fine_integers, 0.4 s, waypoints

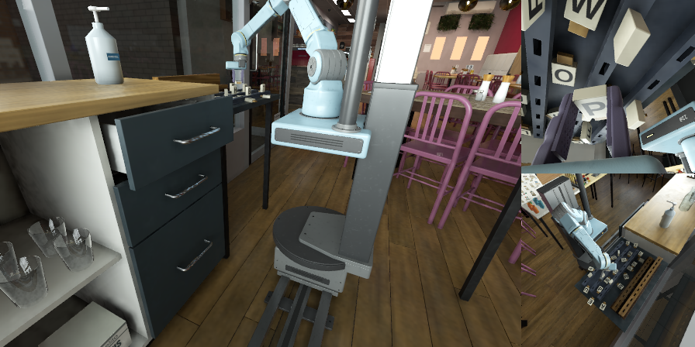R 537 -218 883, -7 16 -99, -81 -58 -3, 31. Base. Camera -127 988 982, 37 -83 -42, -91 -42 3
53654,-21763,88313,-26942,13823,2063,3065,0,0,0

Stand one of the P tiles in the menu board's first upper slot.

58437,-16840,89887,-27531,11628,-4654,2098,1,27,0
